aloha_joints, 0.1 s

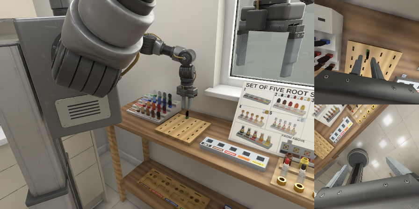R joints -30 140 51 117 -75 40 157, 431 -324 471, 0 0 -100, 0 -100 0, 110. L joints 81 27 -102 74 -73 -3 -16, 583 256 96, -1 0 -100, 46 -89 0, 25. Torso joints 826. Base. Camera 54 -639 584, 33 85 -41, 92 -38 -6
[1.422, 0.466, -1.778, 1.285, -1.275, -0.047, -0.271, 0.22, -0.520, 2.440, 0.884, 2.049, -1.305, 0.698, 2.738, 1.00, 0.826, 0.000, 0.000, 0.000]

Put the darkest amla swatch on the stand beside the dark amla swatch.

[1.412, 0.456, -1.781, 1.271, -1.265, -0.051, -0.277, 0.22, -0.520, 2.441, 0.884, 2.049, -1.305, 0.699, 2.739, 1.00, 0.826, 0.000, 0.000, 0.000]
